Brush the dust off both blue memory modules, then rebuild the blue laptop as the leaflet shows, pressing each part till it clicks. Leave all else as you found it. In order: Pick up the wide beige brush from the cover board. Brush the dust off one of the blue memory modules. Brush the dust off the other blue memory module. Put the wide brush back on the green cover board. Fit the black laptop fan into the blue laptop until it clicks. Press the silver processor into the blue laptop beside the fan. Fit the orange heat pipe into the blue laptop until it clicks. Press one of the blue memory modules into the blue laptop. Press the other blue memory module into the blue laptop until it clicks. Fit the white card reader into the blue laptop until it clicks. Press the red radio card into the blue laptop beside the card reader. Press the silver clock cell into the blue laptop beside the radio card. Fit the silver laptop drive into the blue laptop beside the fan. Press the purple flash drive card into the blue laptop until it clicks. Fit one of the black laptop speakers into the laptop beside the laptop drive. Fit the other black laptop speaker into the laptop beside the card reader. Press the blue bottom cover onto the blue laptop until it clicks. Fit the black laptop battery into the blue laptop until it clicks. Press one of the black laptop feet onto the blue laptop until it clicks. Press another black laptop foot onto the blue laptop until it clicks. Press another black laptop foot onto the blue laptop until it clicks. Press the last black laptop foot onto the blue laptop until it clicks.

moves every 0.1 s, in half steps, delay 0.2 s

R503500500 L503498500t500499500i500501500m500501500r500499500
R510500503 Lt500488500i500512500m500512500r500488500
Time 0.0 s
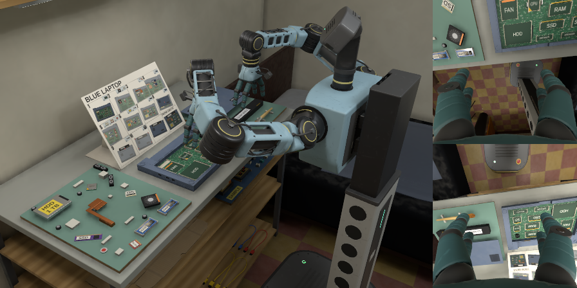C532 R532672610500600500438500422112t519434631i519566631m481566631r481434631e595628652 L491671542500600500562500579111t519566631i519434631m481434631r481566631e506632468

R519500508500502500500
R537498519500504500500 Lt500489500i500511500m500511500r500489500
R557498532500506500500 Lt500489500i500511500m500511500r500489500
R582498546500510500500 Lt500489500i500511500m500511500r500489500
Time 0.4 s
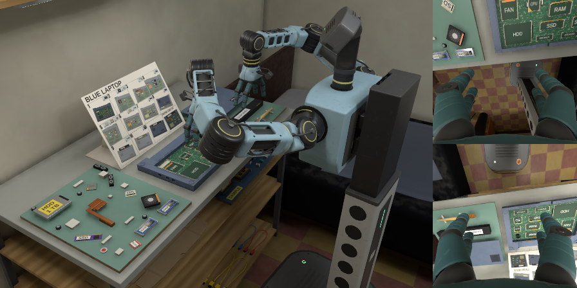C532 R534672611500600500437500422112t519434631i519566631m481566631r481434631e597628653 L490671542500600500562500579093t519554631i519445631m481445631r481555631e506632468

R605498559500510500500 Lt500489500i500511500m500511500r500489500
R626500570500512500500e625514553 Lt500489500i500511500m500511500r500489500
R640500579500512500500e649522550 Lt500489500i500511500m500511500r500489500
R651500584500512500500e662526538 Lt500489500i500511500m500511500r500489500
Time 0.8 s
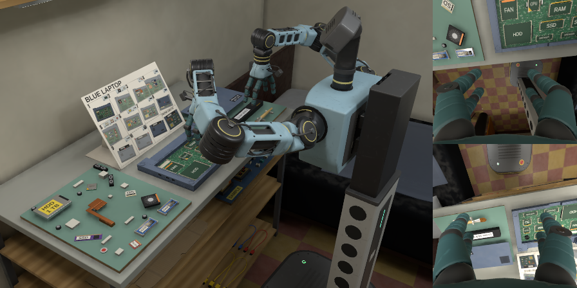C532 R547672619499600500433500425112t519434631i519566631m481566631r481434631e610630661 L490671542500600500562499579068t519541631i519457631m481457631r481543631e506632468

R654500584500512497500e671536526 Lt500488500i500511500m500511500r500489500
R650500582500512497500 Lt500488500i500512500m500512500r500488500
R641500577500512497500 Lt500492500i500512500m500512500r500488500
R628500569500512497500 Lt500494499i500507499m500507499r500494499
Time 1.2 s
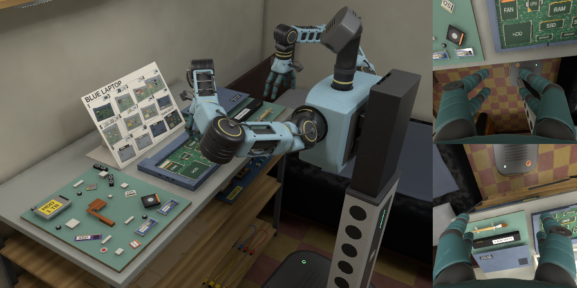C532 R569672631499600500429499430112t519434631i519566631m481566631r481434631e636634666 L491671542500600500562499579041t519527632i519469632m481469632r481531632e506632468

R613500560500512497500 Lt500496499i500506499m500506499r500494499
R596500550500510497500 Lt500495499i500507498m500507498r500493498
R580500542500508497500 L502500499t500487496i500520493m500520493r500480493
R563500533 Lt500495499i500509498m500509498r500491498
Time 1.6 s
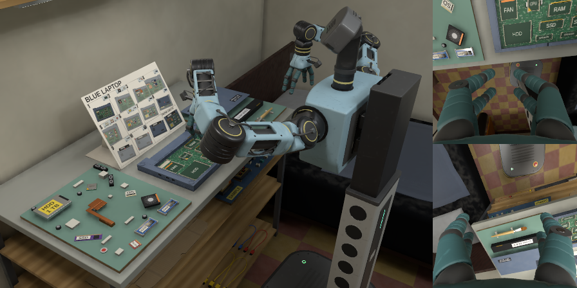C532 R587672641499600500425499434112t519434631i519566631m481566631r481434631e657641663 L491671542500600500562500579026t519520631i519478631m481478631r481522631e506632469

R547498525 Lt500488496i500519493m500519493r500481493
R531498514 Lt500507503i500491504m500491504r500509504
hold
Lt500510503
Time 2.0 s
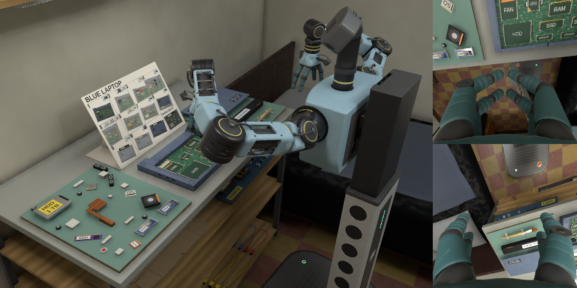C532 R595672646499600500423499436112t519434631i519566631m481566631r481434631e665645660 L491671542500600500562500579001t519510628i519493626m481493627r481507627e506632469

hold
hold
R502500499 Lm500499500r500501500
hold
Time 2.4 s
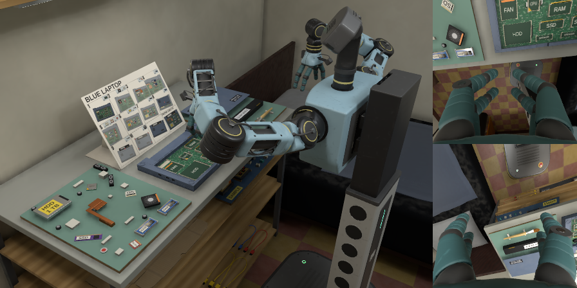C532 R596672646500600500423500436112t519434631i519566631m481566631r481434631e666645659 L491671542500600500562500579023t519520631i519480631m481480631r481520631e506632469

hold
hold
L503498498
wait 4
B502499495
B506495483
R503500500 B512489466
B518483450
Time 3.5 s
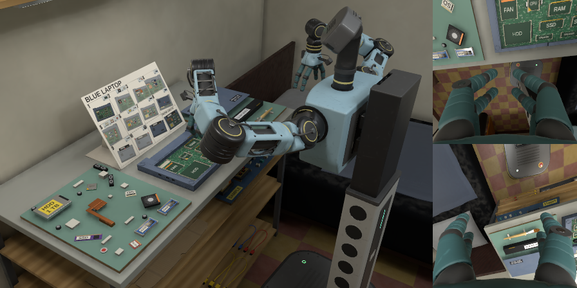C532 R597672646500600500423500436112t519434631i519566631m481566631r481434631e667645659 L491671543500600500563500578023t519520631i519480631m481480631r481520631e504632471

B523479438
B525476430
B526475427
B525476429
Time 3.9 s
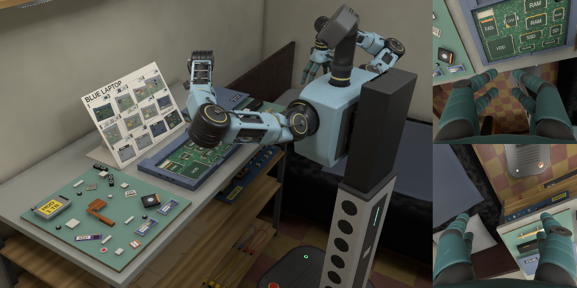C532 R611672658500600500414500448112t519434631i519566631m481566631r481434631e685645660 L491671571500600500573500568024t519520631i519480631m481480631r481520631e492632501

B523478436
B519482447
B514487461
B508493478
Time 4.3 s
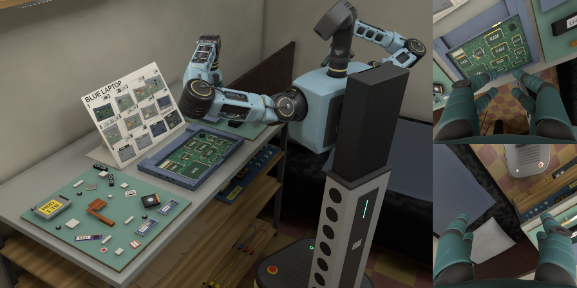C532 R632672669500600500406500466112t519434631i519566631m481566631r481434631e704645657 L497671608500600500585500553024t519520631i519480631m481480631r481520631e486632536

R497496492
hold
hold
hold
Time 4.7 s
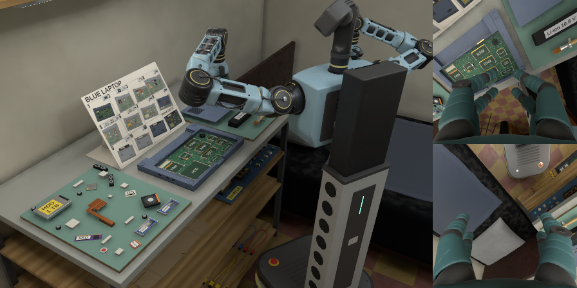C532 R639672671500600500404500471112t519434631i519566631m481566631r481434631e708645656 L501671617500600500588500548024t519520631i519480631m481480631r481520631e485632544

L501500502
hold
hold
hold
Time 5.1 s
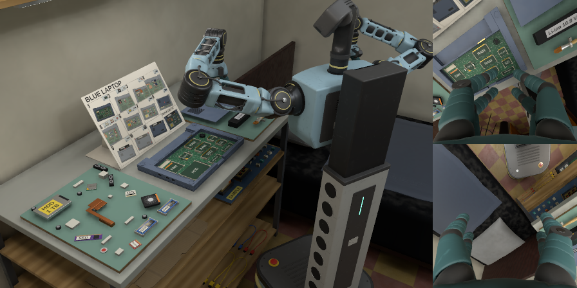C532 R638672671500600500404500471112t519434631i519566631m481566631r481434631e707645656 L500671617500600500588500548024t519520631i519480631m481480631r481520631e485632544

L508504504499506498500
L519510516496514498500
L538520534489526496500
L556530551485538494500
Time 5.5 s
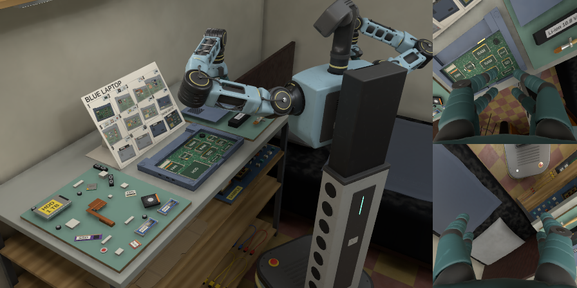C532 R638672671500600500404500471112t519434631i519566631m481566631r481434631e707645656 L501671618501600499589500546024t519520631i519480631m481480631r481520631e485631545

L576542570480550493500
L596552588478556494500e527442648
L612560601476560495500e543450676
L623566610476562495500e561466693
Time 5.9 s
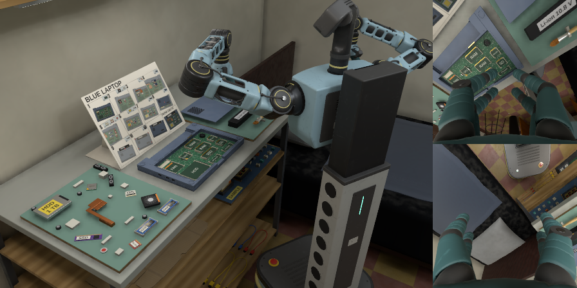C532 R638672671500600500404500471112t519434631i519566631m481566631r481434631e707645656 L509675625502600491596501529024t519520631i519480631m481480631r481520631e487623560

L630570612475564497500e578488699
L630572612476564498500e596510696
L627570607477564500500e610530685
L620568602477562503500e623544665
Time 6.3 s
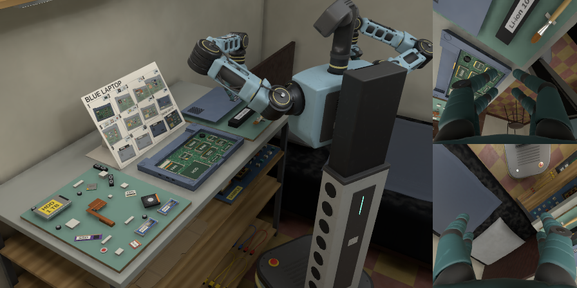C532 R638672671500600500404500471112t519434631i519566631m481566631r481434631e707645656 L526685641498597477600501497024t519520631i519480631m481480631r481520631e497619589

L608562589478560504500
L594560577482556506500
L576554560486548505500
L558550544491536504500
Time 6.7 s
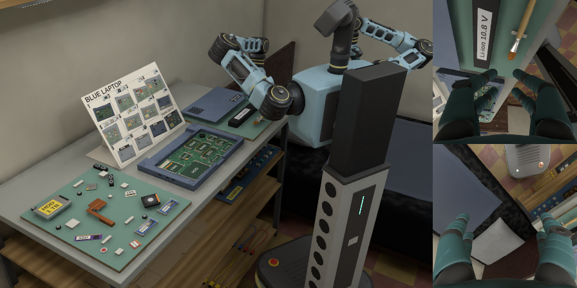C532 R639672671500600500404500471112t519434631i519566631m481566631r481434631e707645656 L543695656488593466594500466024t519520631i519480631m481480631r481520631e515626612

L536544528495522504500
L521534514
L508522507
L503512500
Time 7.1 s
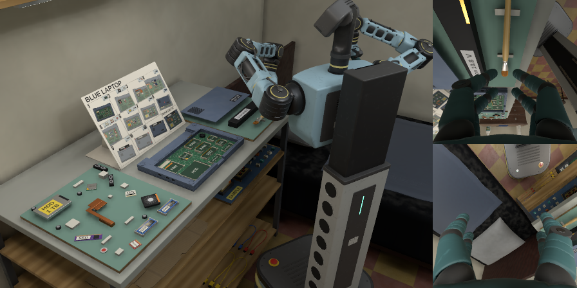C532 R639672671500600500404500471112t519434631i519566631m481566631r481434631e707645656 L552702663479591463586500449024t519520631i519480631m481480631r481520631e526633620

hold
hold
hold
hold
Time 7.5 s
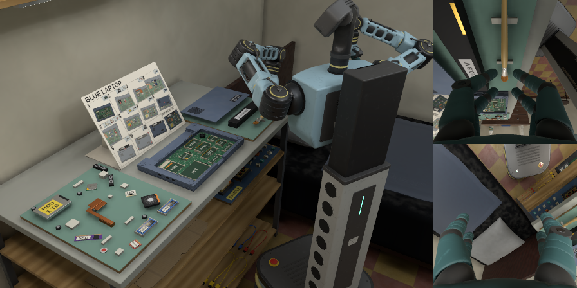C532 R639672671500600500404500471112t519434631i519566631m481566631r481434631e707645656 L553705664478591464586500448024t519520631i519480631m481480631r481520631e526634621

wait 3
L498498497
hold
hold
L494504492
L492512486
L485524476
L480534467
L477542463e472504489
